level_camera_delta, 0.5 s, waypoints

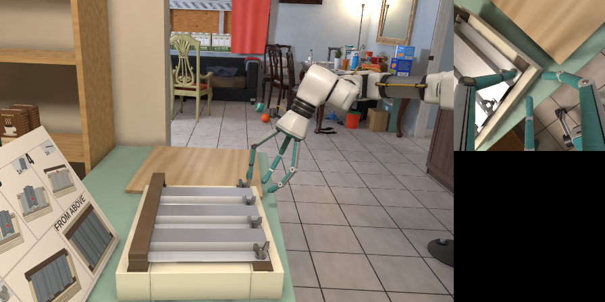R 109 398 931, -42 91 -7, 89 42 15, 57, tips 0 -37 200, 29 17 199, -29 17 199. Base. Camera 483, 1 32 95, 100 -4 0

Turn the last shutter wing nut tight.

R483501475500499500496t500506499i500500500m500500500 B500500500
